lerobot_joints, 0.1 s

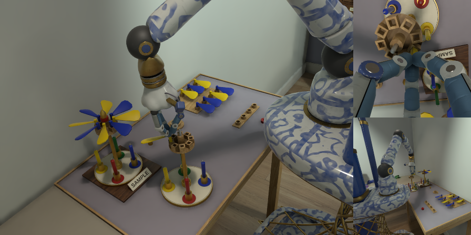R joints -46 31 12 93 -7 62 8, 328 380 230, -6 -9 -99, 61 79 -11, 0, tips 0 -7 148, 7 4 148, -8 4 148. Torso joints 562. Base. Camera -209 798 761, 62 -52 -59, -69 -71 -10
{"j1.pos": -45.9, "j2.pos": 31.4, "j3.pos": 12.1, "j4.pos": 93.3, "j5.pos": -6.8, "j6.pos": 62.3, "j7.pos": 7.6, "grip.pos": 0, "thumb_x.pos": 0.0, "thumb_y.pos": -7.5, "thumb_z.pos": 147.7, "index_x.pos": 7.2, "index_y.pos": 3.7, "index_z.pos": 147.9, "middle_x.pos": -7.6, "middle_y.pos": 4.1, "middle_z.pos": 147.7, "t1.pos": 561.6, "forward.pos": 0.0, "left.pos": 0.0, "turn_left.pos": 0.0}

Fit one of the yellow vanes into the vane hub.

{"j1.pos": -46.0, "j2.pos": 32.2, "j3.pos": 11.9, "j4.pos": 94.4, "j5.pos": -7.0, "j6.pos": 60.6, "j7.pos": 7.9, "grip.pos": 0, "thumb_x.pos": 0.0, "thumb_y.pos": -2.5, "thumb_z.pos": 144.7, "index_x.pos": 1.2, "index_y.pos": 0.7, "index_z.pos": 143.9, "middle_x.pos": -1.6, "middle_y.pos": 1.1, "middle_z.pos": 143.7, "t1.pos": 561.4, "forward.pos": 0.0, "left.pos": 0.0, "turn_left.pos": 0.0}
